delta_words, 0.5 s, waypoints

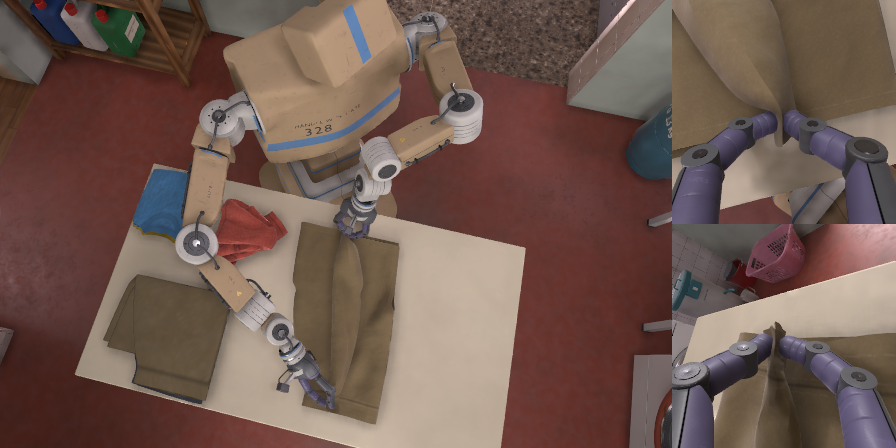R -17 1208 -118, 50 44 -74, -68 73 -2, 1, tips 0 -15 145, 0 3 144. L 38 1192 315, -22 94 -26, -91 -10 40, 0, tips 0 6 144, 0 -10 146. Base. Camera 1263, 0 96 27, 100 0 0

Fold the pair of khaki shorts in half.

R right 35 down 1 near 7 tipaway 0 close 1t500528484i500464473 L close 1t500474483i500540472 B480474500
